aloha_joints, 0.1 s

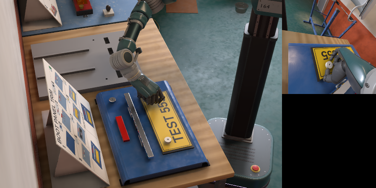R joints -2 64 -10 82 105 -76 -90, 380 -391 46, -5 5 -100, 20 98 3, 19, tips 16 23 107, 17 71 108, 7 44 74, -10 40 65, -22 40 58. Torso joints 760. Base. Camera 1623 -112 1271, -71 -18 -68, -26 97 1
[-0.027, 1.109, -0.178, 1.430, 1.829, -1.327, -1.578, 0.20, 0.016, 0.023, 0.107, 0.017, 0.071, 0.108, 0.007, 0.044, 0.074, -0.010, 0.040, 0.065, -0.022, 0.040, 0.058, 0.760, 0.000, 0.000, 0.000]

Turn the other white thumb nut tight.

[-0.019, 1.105, -0.181, 1.419, 1.829, -1.332, -1.585, 0.20, 0.016, 0.023, 0.107, 0.017, 0.071, 0.107, 0.007, 0.044, 0.073, -0.010, 0.040, 0.066, -0.021, 0.040, 0.059, 0.760, 0.000, 0.000, 0.000]
